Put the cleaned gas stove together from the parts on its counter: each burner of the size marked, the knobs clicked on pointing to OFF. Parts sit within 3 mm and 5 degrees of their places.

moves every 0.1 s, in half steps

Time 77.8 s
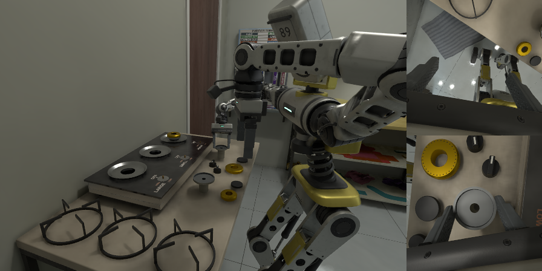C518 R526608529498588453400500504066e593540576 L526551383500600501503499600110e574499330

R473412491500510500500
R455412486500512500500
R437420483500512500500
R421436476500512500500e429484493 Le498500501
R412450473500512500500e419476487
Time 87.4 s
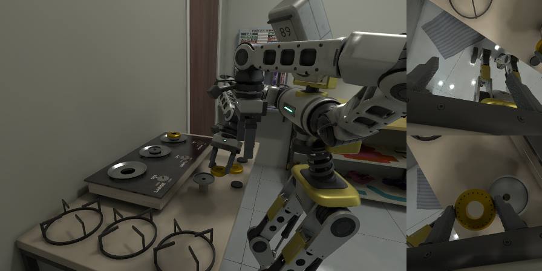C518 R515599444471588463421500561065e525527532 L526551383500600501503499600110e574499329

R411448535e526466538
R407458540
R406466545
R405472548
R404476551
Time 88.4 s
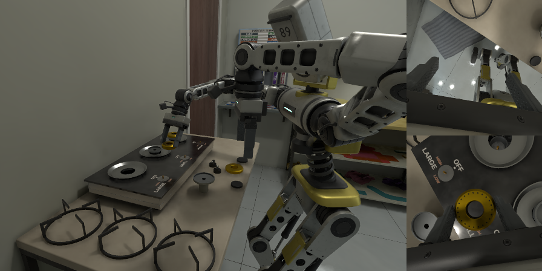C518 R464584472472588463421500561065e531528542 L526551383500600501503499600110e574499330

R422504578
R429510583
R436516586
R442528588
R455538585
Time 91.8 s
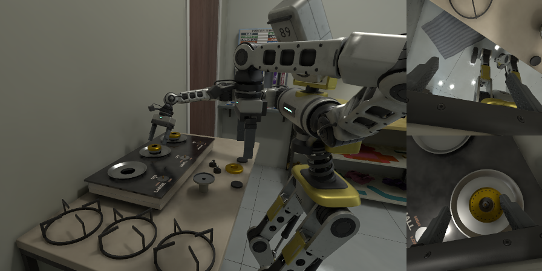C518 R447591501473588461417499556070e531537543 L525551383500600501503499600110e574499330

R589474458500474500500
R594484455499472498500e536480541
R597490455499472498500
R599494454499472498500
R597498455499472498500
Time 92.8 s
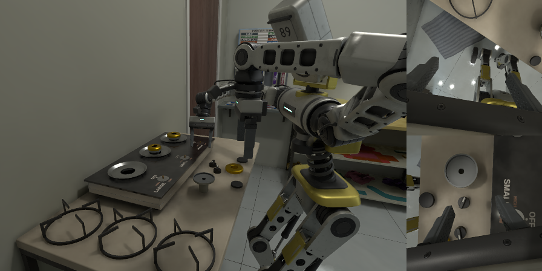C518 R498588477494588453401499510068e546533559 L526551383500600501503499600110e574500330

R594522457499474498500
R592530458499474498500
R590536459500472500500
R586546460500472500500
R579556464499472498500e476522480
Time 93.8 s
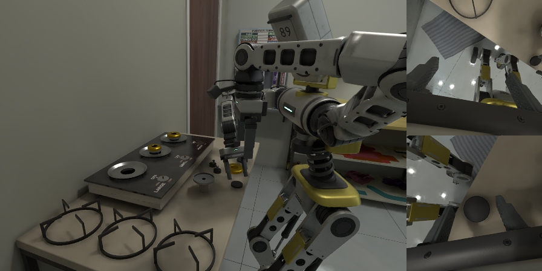C518 R538617460517588456407500462068e537546551 L526551383500600501503499600110e574499330

R501510502
hold
hold
R498510501
R500520500
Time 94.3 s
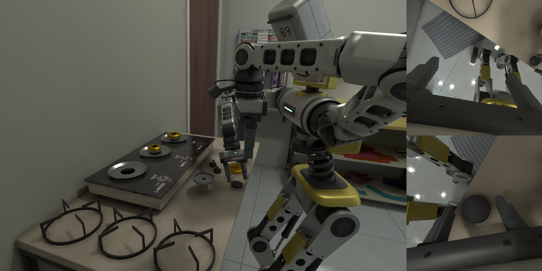C518 R538620460518588457407500462068e537547551 L526551383500600501503499600110e574499330

R500520500
R500516500
R500512500
R500508500
R500504500
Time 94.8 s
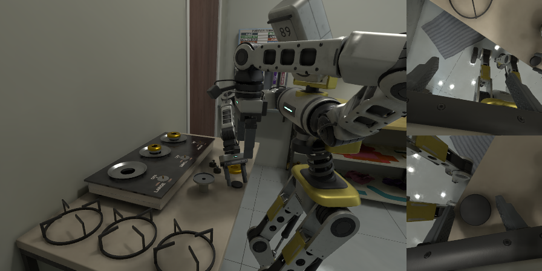C518 R538624460518588457407500462068e537549551 L526551383500600501503499600110e574499330

hold
R500500500500500500475
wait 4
R500500500500500500490
hold
hold
R500476500500502500500
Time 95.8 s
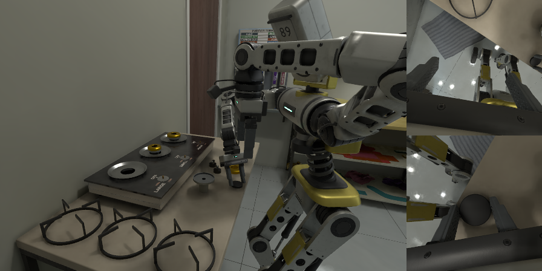C518 R538624460517588457407500462050e537549551 L526551383500600501503499600110e574499330

R497450502500504500500
R481426512500510500500e514454522
R466412521500518500500
R450412534500524500500
R439424546500524500500
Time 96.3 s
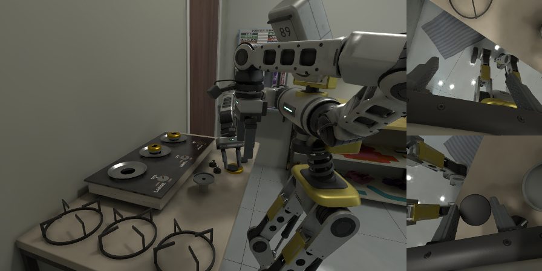C518 R531604465511588455403499475050e543538557 L526551383500600501503499600110e574499330

R427436553500524500500
R422446556500524500500
R421454562500524500500
R418462566500524500500
R418468568500524500500e519486512
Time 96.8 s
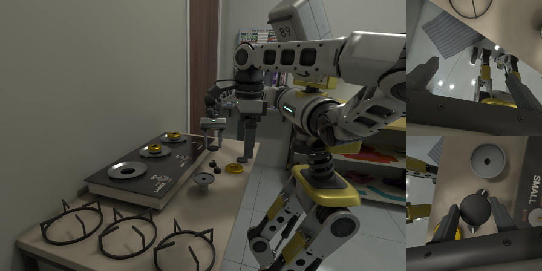C518 R512590479502588453400500495050e552534564 L526551383500600501503499600110e574499330

R420472572500524500500
R419476575503524501500
R420480576503524501500
R423482580500524500500
R426486582500524500500
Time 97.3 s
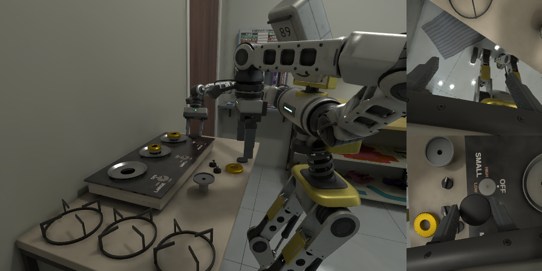C518 R487582502490588454402500521050e554532565 L526551383500600501503499600110e574499330

R429492585501524502500
R432496588501524502500
R436500590500524500500
R440502592500524500500e486496490
R446508598501524502500
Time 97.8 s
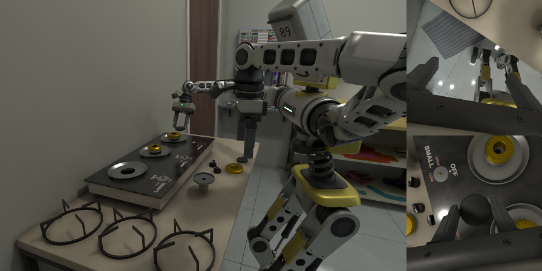C518 R469581527481588457409501543050e551533563 L526551383500600501503499600110e574499330

R450514600501524502500
R459528599503524501500
R468538591503524501500
R481546564500516500500
R493548533500508500500
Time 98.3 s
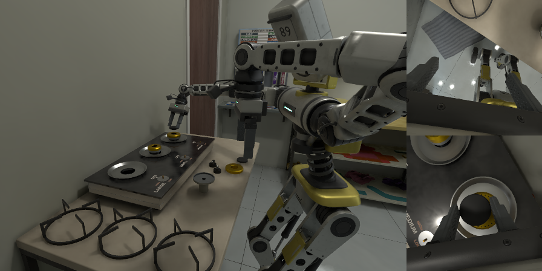C518 R459589551472588462420500560050e545537559 L526551383500600501503499600110e574499330

R496530512
R499510503
hold
hold
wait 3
R499502498
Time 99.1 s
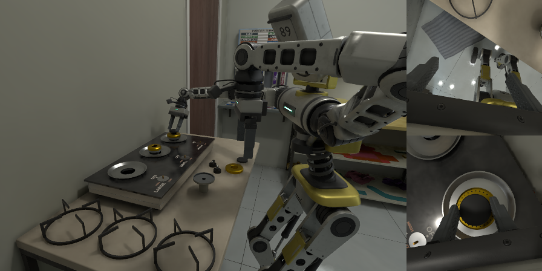C518 R459594553471588463421500561050e545539559 L526551383500600501503499600110e574499330

R499504498
R500506500
R500504500
R500504500
R500506500
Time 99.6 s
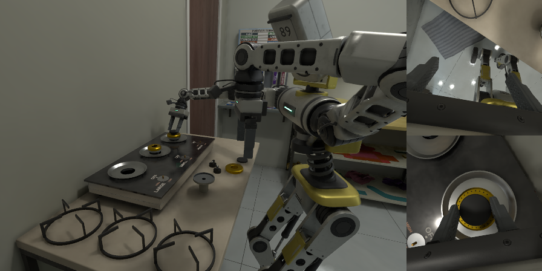C518 R459595553471588463421500561050e545539559 L526551383500600501503499600110e574499330

R500508500
R500508500
R500506500
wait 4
R500502500
hold
hold
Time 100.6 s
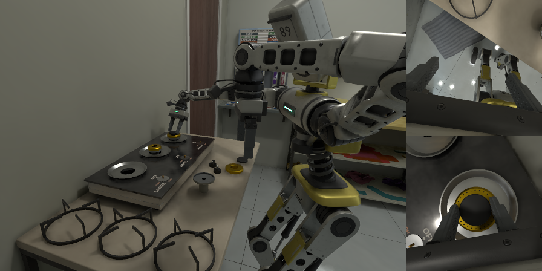C518 R459597553471588463421500561050e545540559 L526551383500600501503499600110e574499330

R500504500500500500516
hold
hold
hold
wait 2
R500484500
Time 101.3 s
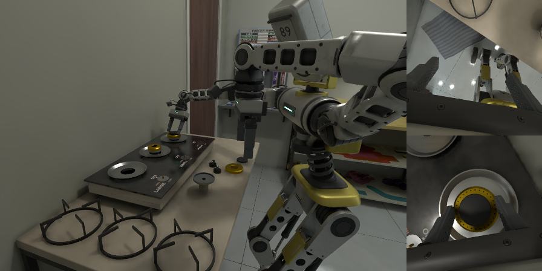C518 R459597553471588463421500561066e545540559 L526551383500600501503499600110e574499330

R503466501
R509442499
R519422500500500500540
R538416500500500500540
R556420498500500500527
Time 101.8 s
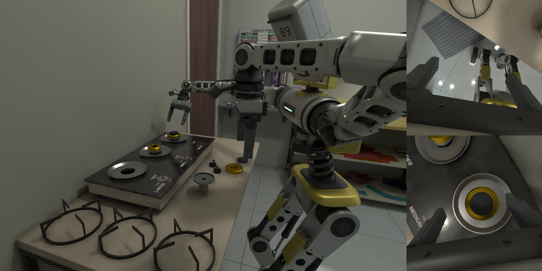C518 R463580553471588463421499561106e551534563 L525551383500600501503499600110e574499330

R572432497
R582446495e578484538
R589460496
R597468496
R598476497
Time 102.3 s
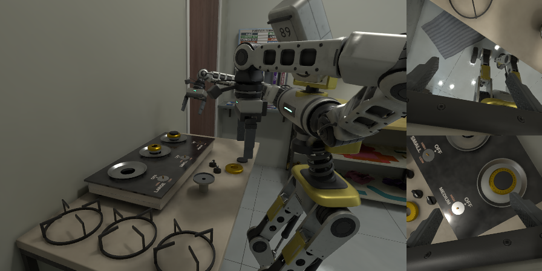C518 R484567552470588464421499561110e573532574 L526551383500600501503499600110e574499330

R599484496
R600490494
R601496495
R601502495
R601508495
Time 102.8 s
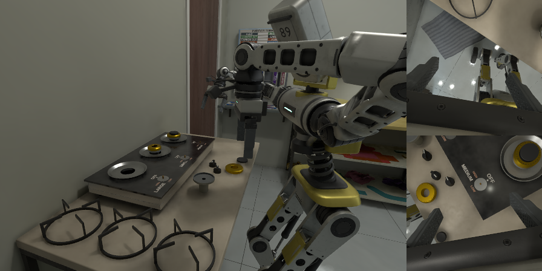C518 R511563551470588464421499561110e598540576 L526551383500600501503499600110e574499330

R599516496e580544485
R594524495
R573530496
R548532498
R523522499
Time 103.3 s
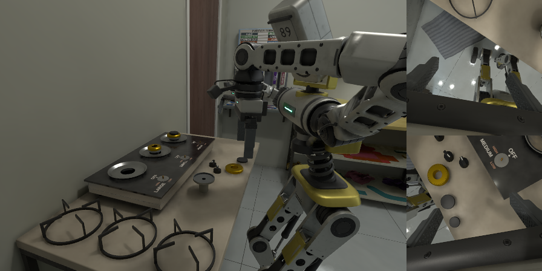C518 R536570550470588463421499561110e618551571 L526551383500600501503499600110e574499330

hold
R500502500
R500500500499500498500
hold
B500500494
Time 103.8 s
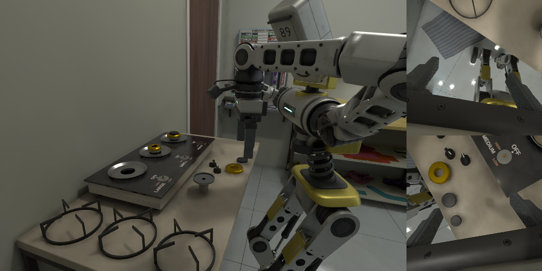C518 R537571550471588463421500561110e619551571 L526551383500600501503499600110e574499330

B500500482
B500500469
L499500503 B500500458
R501500502 B500500449
B500500440
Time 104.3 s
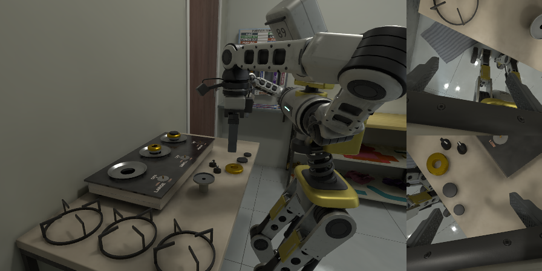C518 R551571558467588467429500571110e635551568 L518551394500600501516499599110e559499335

B500500433
B500500428
R502500499 B500500426
B500500426
L500500500 B500500428
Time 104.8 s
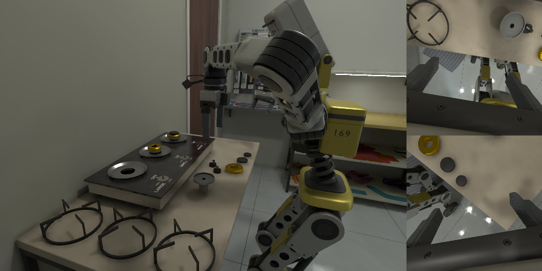C518 R584571568459588477452500587110e667551554 L507551420501600500542499591110e530499351

B500500431
B500500437
B500500445
B500500454
R498500501 B500500464
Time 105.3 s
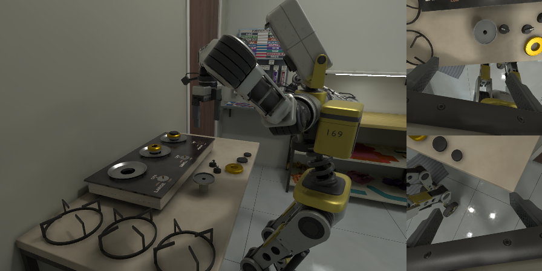C518 R612571569455588487473500596110e691551537 L504551443501600500562499579110e511499371

B500500476
L499500498 B500500489
R497500499
hold
hold
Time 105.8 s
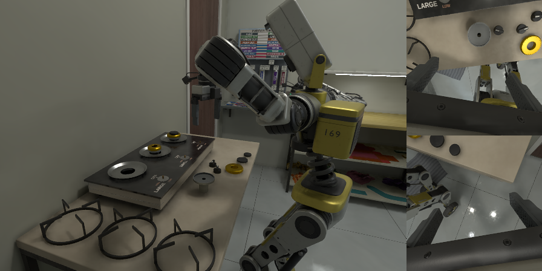C518 R617571569454588489477500597110e694551533 L503551447501600500565499576110e507499375

hold
L494488494500492500460
L487476487499482498460
L479474478497464495460
L471476469496446493460
